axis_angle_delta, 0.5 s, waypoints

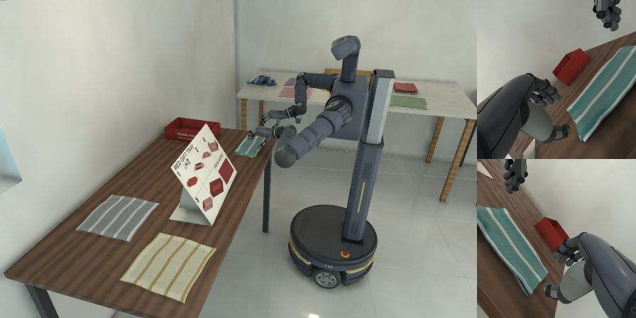R 465 -90 870, 54 -1 -84, 78 39 50, 46, tips 15 17 124, 21 78 125, 4 78 125, -12 78 122, -28 80 109. L 478 116 870, 57 1 -82, -77 36 -53, 47, tips 15 -16 125, 21 -78 126, 4 -78 126, -13 -78 122, -28 -80 110. Base. Camera 58 1694 1703, 27 -82 -50, -95 -31 -1

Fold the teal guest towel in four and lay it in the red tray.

right position: 1.5 1.2 0.0; rotation: -0.08 0.47 0.88 11.4; gripper: 5.2; thumb: 0.0 -0.4 0.0; index: 0.0 0.3 0.0; middle: 0.0 0.3 0.0; ring: 0.0 0.3 0.0; little: 0.0 0.3 0.0
left position: -0.2 3.3 1.8; rotation: -0.51 0.69 -0.52 7.4; gripper: 4.6; thumb: 0.0 0.0 0.0; index: 0.0 0.0 0.0; middle: 0.0 0.0 0.0; ring: 0.0 0.0 0.0; little: 0.0 0.0 0.0
base: 0.0 0.0 0.0
